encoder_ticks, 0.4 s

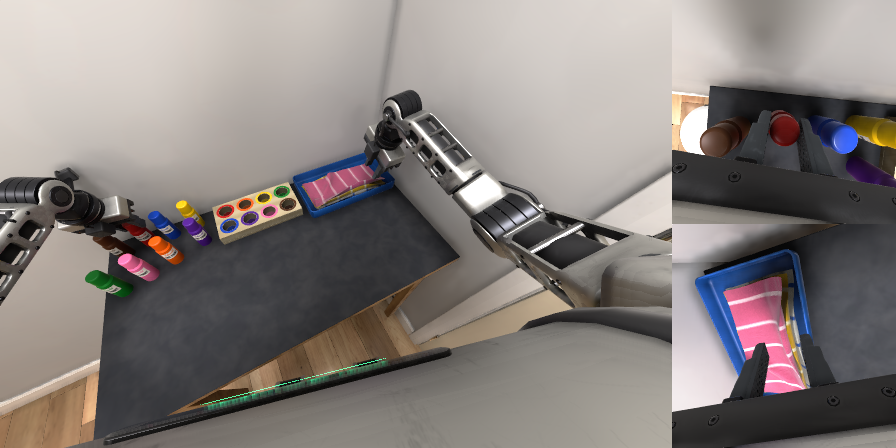R joints 44 23 -31 75 -144 88 -83, 580 -223 875, 28 7 -96, -93 -24 -29, 36. L joints 30 47 -25 78 46 -71 16, 537 428 844, 38 6 -92, 14 -99 0, 30. Torso joints 451. Base. Head -12 55. Camera 110 -15 1313, 56 -12 -82, -21 -98 0
2544,2309,1697,2900,407,3052,1101,36,2390,2588,1759,2931,2571,1240,2233,30,451,0,0,2048,1912,2674

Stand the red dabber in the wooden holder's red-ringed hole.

2544,2310,1697,2900,407,3052,1101,36,2392,2591,1760,2937,2573,1233,2235,24,451,0,0,2048,1911,2674
